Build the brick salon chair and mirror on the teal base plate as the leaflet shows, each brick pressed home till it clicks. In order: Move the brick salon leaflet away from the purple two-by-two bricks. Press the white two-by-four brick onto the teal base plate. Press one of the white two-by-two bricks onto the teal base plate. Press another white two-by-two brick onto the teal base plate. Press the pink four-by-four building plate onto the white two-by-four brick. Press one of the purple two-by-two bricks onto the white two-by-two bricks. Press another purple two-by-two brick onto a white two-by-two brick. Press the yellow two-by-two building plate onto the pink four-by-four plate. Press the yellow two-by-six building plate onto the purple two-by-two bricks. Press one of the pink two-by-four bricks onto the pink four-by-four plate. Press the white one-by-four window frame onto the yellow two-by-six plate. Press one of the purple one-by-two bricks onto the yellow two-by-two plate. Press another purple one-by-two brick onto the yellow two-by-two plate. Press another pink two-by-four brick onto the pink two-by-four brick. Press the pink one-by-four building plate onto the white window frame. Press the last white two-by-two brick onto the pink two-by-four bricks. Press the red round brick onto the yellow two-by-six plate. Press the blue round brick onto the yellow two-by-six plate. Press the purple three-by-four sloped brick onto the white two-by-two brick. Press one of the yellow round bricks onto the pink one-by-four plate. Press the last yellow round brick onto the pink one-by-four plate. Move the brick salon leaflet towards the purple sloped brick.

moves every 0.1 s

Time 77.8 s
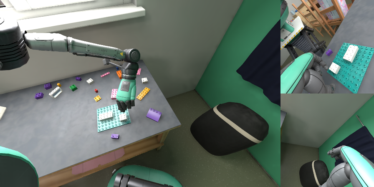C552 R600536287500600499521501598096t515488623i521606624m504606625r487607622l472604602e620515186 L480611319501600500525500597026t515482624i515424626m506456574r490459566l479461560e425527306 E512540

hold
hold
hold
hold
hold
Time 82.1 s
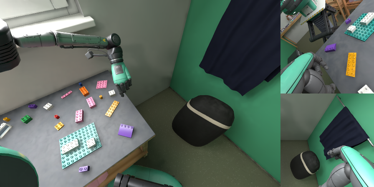C552 R600537287500600499520501598096t515488623i521606624m504606625r487607622l472604602e620515186 L473607338500600501470500595027t515482624i515424626m506456574r490459566l479461560e419527304 E512540

L455510525499490500500e495502498
L467514519500493500500e504500502
L480517512500496501500e509501503
L491512505500498501500e508501503
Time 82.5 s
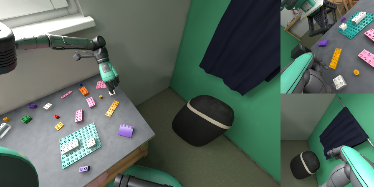C552 R600536287500600499521501598096t515488623i521606624m504606625r487607622l472604602e620515186 L457612347501600500458501591027t515482624i515424626m506456574r490459566l479461560e420529304 E512540

hold
hold
hold
L500507502e507500502
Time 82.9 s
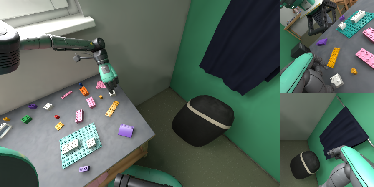C552 R600537287500600499521501598096t515488623i521606624m504606625r487607622l472604602e620515186 L455615348500600500457500590027t515482624i515424626m506456574r490459566l479461560e421529305 E512540

L499513504501499500500e511501504
L499509503e508500503
L500502500
hold
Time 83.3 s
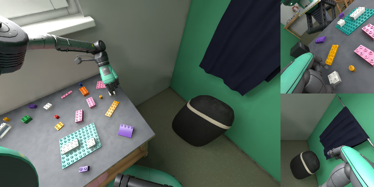C552 R600537287500600499521501598096t515488623i521606624m504606625r487607622l472604602e620515186 L455618349500600500456500590027t515482624i515424626m506456574r490459566l479461560e424529306 E512540

hold
hold
Lt500499500i500501500
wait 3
L500499500
hold
hold
L499499500
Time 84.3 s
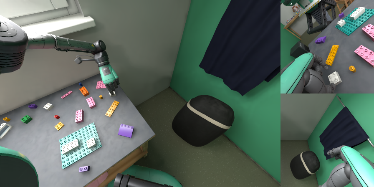C552 R600537287500600499521501598096t515488623i521606624m504606625r487607622l472604602e620515186 L455618349500600501456500590025t515481624i515425626m506456574r490459566l479461560e424529306 E512540

L500498500500499500500
L501497499500494500500
L502495497500487500500t500501500i500499500
L503489495500481500500
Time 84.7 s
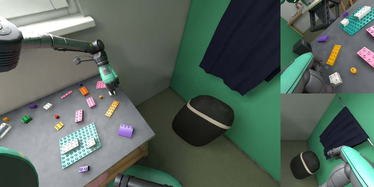C552 R600537287500600499521501598096t515488623i521606624m504606625r487607622l472604602e620515186 L455617348500600501451500587025t515481624i515425626m506456574r490459566l479461560e421527305 E512540

L504483495500476500500
L503484497500472500500
L501489500500470500500
L500494502500469500500
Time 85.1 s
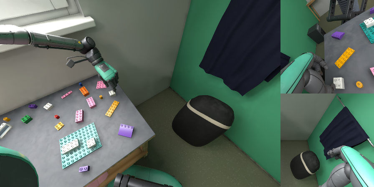C552 R600537287500600499521501598096t515488623i521606624m504606625r487607622l472604602e620515186 L457611347500600501422499563027t515482624i515424626m506456574r490459566l479461560e411520299 E512540

L499497502500469500500
L499498502500469500500e476495483
L499499502500469499500
L499499502500469499500
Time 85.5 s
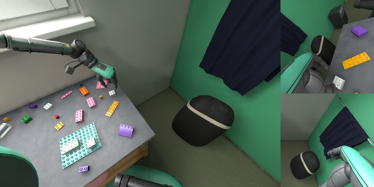C552 R600537287500600499521501598096t515488623i521606624m504606625r487607622l472604602e620515186 L456610348500600500401500514027t515482624i515424626m506456574r490459566l479461560e402518292 E512540

L499500502500469500500
L499502502500470500500
L499504502501472500500
L499508501501478500500
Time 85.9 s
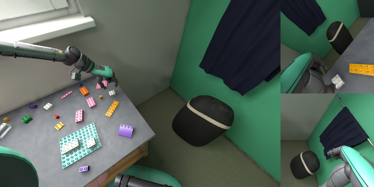C552 R600537287500600499521501598096t515488623i521606624m504606625r487607622l472604602e620515186 L456611349500600500405500470027t515482624i515424626m506456574r490459566l479461560e398513287 E512540

L498512500500485500500
L499509500500492501500
hold
hold
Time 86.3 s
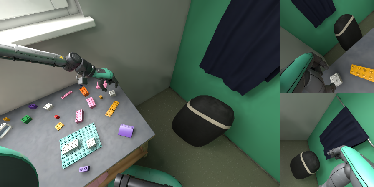C552 R600537287500600499520501598096t515488623i521606624m504606625r487607622l472604602e620515186 L456614349500600500410500456027t515482624i515424626m506456574r490459566l479461560e399512287 E512540

hold
L498508501
L496516502
L497522501
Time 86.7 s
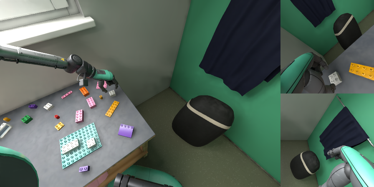C552 R600537287500600499521501598096t515488623i521606624m504606625r487607622l472604602e620515186 L455617350500600500410500456027t515482624i515424626m506456574r490459566l479461560e399514289 E512540

L499523500
L500521500
L500515500
L500507500
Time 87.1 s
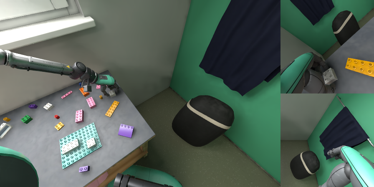C552 R600537287500600499521501598096t515488623i521606624m504606625r487607622l472604602e620515186 L455626350500600500410500456026t515482624i515425625m506456574r490459566l479461560e400521291 E512540

L499504499500500500500
hold
L499504499
L499503499
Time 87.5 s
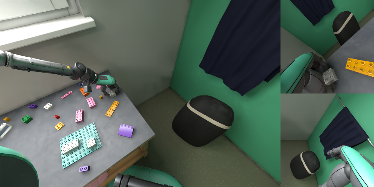C552 R600537287500600499521501598096t515488623i521606624m504606625r487607622l472604602e620515187 L455626350501600501410501456026t515482624i515425625m506456574r490459566l479461560e399521291 E512540

L499498499
L499494499t500501500i499498500
L500493500
Li500501500
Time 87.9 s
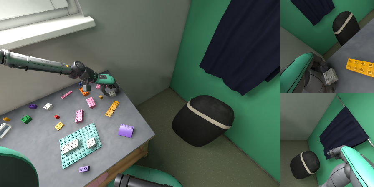C552 R600537287500600499521501598096t515488623i521606624m504606625r487607622l472604602e620515186 L455625350500600500410500456027t515482624i515423625m506456574r490459566l479461560e399519290 E512540

Li500501500
hold
Lt500495500i500505500
Lt500489500i500511500
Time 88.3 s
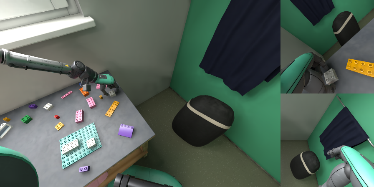C552 R600537287500600499521501598096t515488623i521606624m504606625r487607622l472604602e620515186 L455624350500600500410500456024t515480624i515426625m506456574r490459566l479461560e399519290 E512540

Lt500489500i500512500
Lt500499500i500502500
Lt500496499i501506498m500500499r500500499l500500499
Lt501490497i502511496m500500497r500500497l501500497
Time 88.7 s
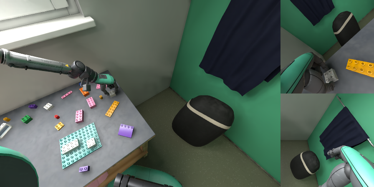C552 R600537287500600499521501598096t515488623i521606624m504606625r487607622l472604602e620515186 L455624350500600500410500456016t515476624i515433625m506456573r490459566l478461559e399519290 E512540

Lt501485496i502515496
Li502513496m500500497r500500497l501499497
Lt502485496i502514496m500500497r500500497l501500497
Lm500500497l500500498
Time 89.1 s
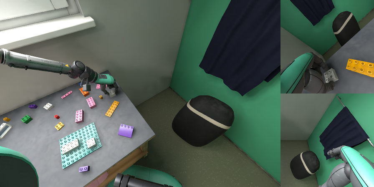C552 R600537287500600499521501598096t515488623i521606624m504606625r487607622l472604602e620515186 L455624350500600500410500456015t515474624i516433625m506456570r490460562l479460556e399519290 E512540

Lm500500497r500500497l500500498
hold
Lm500500497r499500497l500499498
L499495497500502500500
L498487493500505500500m500500497r500499498l500499498
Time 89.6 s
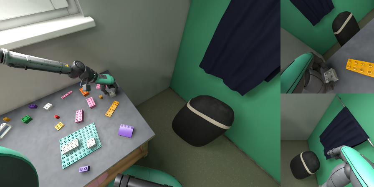C552 R600537287500600499521501598096t515488623i521606624m504606625r487607622l472604602e620515186 L454624349500600500410500457015t516474624i516433625m506456565r490460558l479460553e399519290 E512540

L495483486500511500500
L492486477500518500500
L490491471500523500500m500499499r500499499l500499499
L489495468499525500500
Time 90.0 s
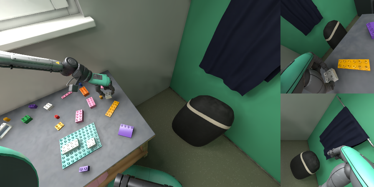C552 R600537287500600499521501598096t515488623i521606624m504606625r487607622l472604602e620515186 L451618341500600501402500480015t516474624i516433625m506456563r490459557l478459551e394517284 E512540

L489496467499526500500
L488497466499527500500r499499499e487506486
L488497466499527500500
L488498466499526500500
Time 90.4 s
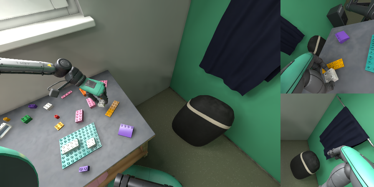C552 R600537287500600499520501598096t515488623i521606624m504606625r487607622l472604602e620515186 L446616326500600501402500520015t516474624i516433625m506455563r490458556l478458551e388518278 E512540

L489498465499526500500
L489498465499527500500
L488498466499527500500
L488498466499526500500
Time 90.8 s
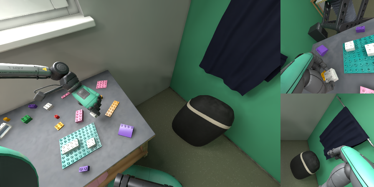C552 R600536287500600499521501598096t515488623i521606624m504606625r487607622l472604602e620515186 L442616311500600501417500556015t516474624i516433625m506455563r490458556l478458551e385519273 E512540

L488500466499525500500
L489502467499525501500
L491507472499522501500
L493512480500515500500
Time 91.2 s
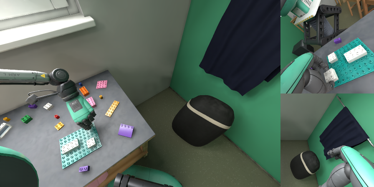C552 R600536287500600499521501598096t515488623i521606624m504606625r487607622l472604602e620515186 L437617298500600500442500581015t516474624i516433625m506455563r490458556l478458551e384518271 E512540

L496512489500508500500
L498506495
hold
hold
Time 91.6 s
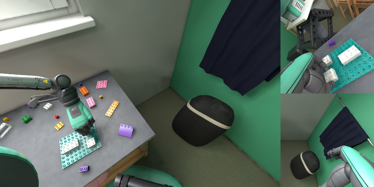C552 R600536287500600499520501598096t515488623i521606624m504606625r487607622l472604602e620515186 L436620295500600500448500585015t516474624i516433625m506455563r490458556l478458551e384518271 E512540

hold
L500501500500501500500
L500502501
L499503501
L499503500501500501500
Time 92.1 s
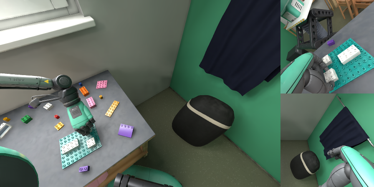C552 R600536287500600499521501598096t515488623i521606624m504606625r487607622l472604602e620515186 L436621295500600500449500586015t516474624i516433625m506455563r490458556l478458551e384519272 E512540

L500503499
L500503500
L500502500
L500501500
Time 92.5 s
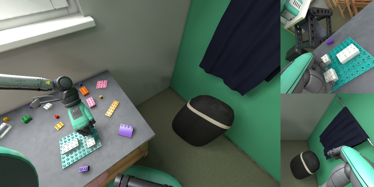C552 R600536287500600499521501598096t515488623i521606624m504606625r487607622l472604602e620515186 L436622295499600501449499586015t516474624i516433625m506455563r490458556l478458551e385519273 E512540

hold
hold
L500501500
hold
L500501500
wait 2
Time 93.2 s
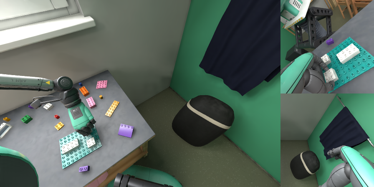C552 R600537287500600499521501598096t515488623i521606624m504606625r487607622l472604602e620515186 L436622295499600501449499586015t516474624i516433625m506455563r490458556l478458551e385519273 E512540

L500502500t501476492i503523492l500500501
L500503500500501500500t503464485i506534485
L500505499t503464485
L500507499t504464485i507535484l501500500
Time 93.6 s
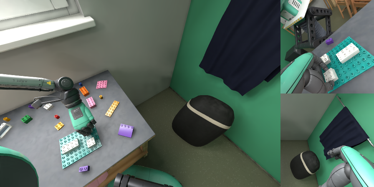C552 R600537287500600499521501598096t515488623i521606624m504606625r487607622l472604602e620515186 L436623295499600501450498586014t515473624i515434625m506455563r490457556l478458552e385519274 E512540

L500508499
L500508500
L500510500
L500512500
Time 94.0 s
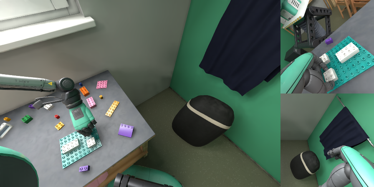C552 R600537287500600499521500598096t515488623i521606624m504606625r487607622l472604602e620515187 L436624296499600501450498586014t516474624i515434624m506455563r490457556l478458551e386520275 E512540

hold
hold
hold
L499508500
L499505500
